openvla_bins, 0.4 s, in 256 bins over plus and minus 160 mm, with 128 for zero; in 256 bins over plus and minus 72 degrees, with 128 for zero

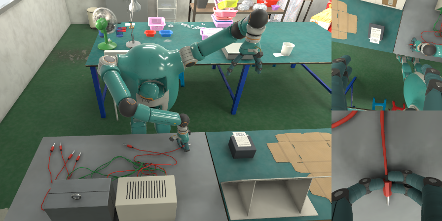R 105 224 1358, 6 73 68, -41 -60 69, 6, tips 0 -12 127, 12 9 129, -12 13 130. L 357 -180 1034, -2 76 65, -98 12 -17, 126, tips 0 75 145, 12 -74 147, -12 -74 147. Base. Camera 1052, 2 -76 -65

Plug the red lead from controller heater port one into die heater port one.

129 110 113 128 128 128 0 128 128 128 128 127 127 128 127 128 128 128 128 128 128 128 255 128 128 128 128 128 128 128 128 128 128 128 128
